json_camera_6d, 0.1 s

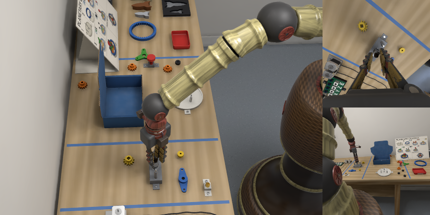R -20 176 1435, -1 64 77, 78 -48 41, 25. Camera 2105, 2 -64 -77
{"arm": {"position": [-0.020, 0.176, 1.435], "rotation": [-0.630, -0.603, 0.489, 0.776, -0.479, 0.410], "gripper": 0.025}}

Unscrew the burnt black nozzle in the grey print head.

{"arm": {"position": [-0.021, 0.176, 1.435], "rotation": [-0.184, -0.757, 0.627, 0.983, -0.134, 0.125], "gripper": 0.025}}
